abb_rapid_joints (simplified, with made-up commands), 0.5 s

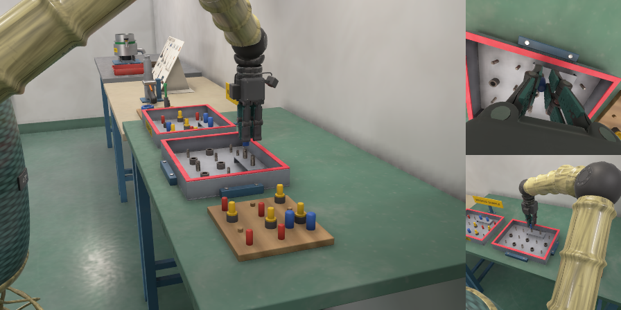R joints 127 -5 55 85 -43 -64 57, 697 244 89, -1 1 -100, 15 -99 -1, 16. Torso joints 482. Camera 480 -945 428, 14 94 -31, 99 -15 -2
MoveAbsJ [127.5,-4.5,54.9,84.7,-43.2,-63.8,57.0], v10, fine, tool0;
g_MoveTo 15.6;
Set_torso [482.3];

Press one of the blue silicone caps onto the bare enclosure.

MoveAbsJ [127.3,-4.7,54.5,85.1,-43.4,-63.0,57.2], v20, fine, tool0;
g_MoveTo 15.2;
